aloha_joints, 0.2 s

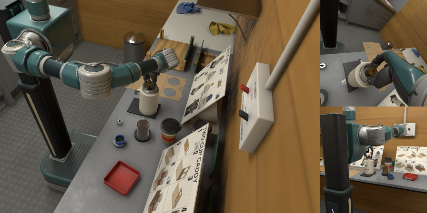R joints 98 17 -103 77 -44 75 98, 488 77 189, -1 -2 -100, -69 72 -1, 36, tips 15 21 124, 24 73 125, 6 72 125, -10 40 66, -21 38 59. Torso joints 690. Base. Camera 689 -745 912, -12 68 -72, 96 25 8
[1.704, 0.292, -1.791, 1.350, -0.768, 1.310, 1.711, 0.38, 0.015, 0.021, 0.124, 0.024, 0.073, 0.125, 0.006, 0.072, 0.125, -0.010, 0.040, 0.066, -0.021, 0.038, 0.059, 0.690, 0.000, 0.000, 0.000]

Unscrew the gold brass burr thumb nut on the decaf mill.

[1.766, 0.406, -1.856, 1.548, -0.823, 0.996, 2.085, 0.38, 0.015, 0.021, 0.124, 0.024, 0.073, 0.126, 0.005, 0.072, 0.125, -0.010, 0.040, 0.066, -0.021, 0.039, 0.058, 0.690, 0.000, 0.000, 0.000]
